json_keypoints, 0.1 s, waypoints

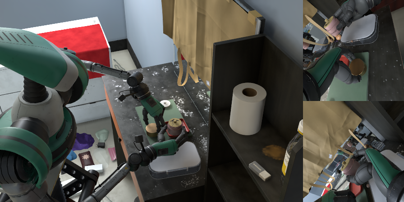R 451 249 137, 17 99 1, 99 -17 0, 53, tips 15 13 124, 24 80 125, 6 80 125, -10 43 56, -22 42 51. L 348 352 51, 1 1 -100, -82 58 0, 58, tips 15 -9 124, 24 -83 125, 6 -82 125, -10 -43 56, -22 -41 51. Camera 560 -886 1181, -13 77 -62, 99 14 -4
{"right": {"points": [430.6, 130.9, 135.5, 414.7, 255.2, 136.8, 486.5, 243.1, 136.9], "thumb": [15.0, 12.7, 124.2], "index": [23.7, 80.4, 125.4], "middle": [6.0, 80.4, 125.4], "ring": [-10.2, 43.1, 55.9], "little": [-21.8, 41.6, 50.9]}, "left": {"points": [347.7, 350.9, 170.8, 316.3, 374.2, 50.7, 380.3, 329.2, 50.8], "thumb": [15.0, -9.0, 124.3], "index": [23.7, -82.6, 125.4], "middle": [6.4, -81.8, 125.2], "ring": [-10.5, -42.8, 56.2], "little": [-22.0, -41.5, 51.1]}}

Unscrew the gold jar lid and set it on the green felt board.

{"right": {"points": [429.2, 130.3, 136.7, 421.7, 253.6, 137.0, 479.2, 243.3, 137.2], "thumb": [18.8, 53.6, 112.2], "index": [21.9, 58.0, 121.5], "middle": [5.9, 62.6, 120.3], "ring": [-10.4, 43.4, 55.8], "little": [-21.4, 41.6, 50.8]}, "left": {"points": [346.5, 345.2, 212.3, 316.8, 375.8, 91.1, 388.0, 317.8, 93.8], "thumb": [15.0, -3.0, 124.3], "index": [23.7, -90.0, 125.4], "middle": [6.4, -89.2, 125.3], "ring": [-10.5, -40.8, 62.2], "little": [-21.0, -39.5, 56.1]}}
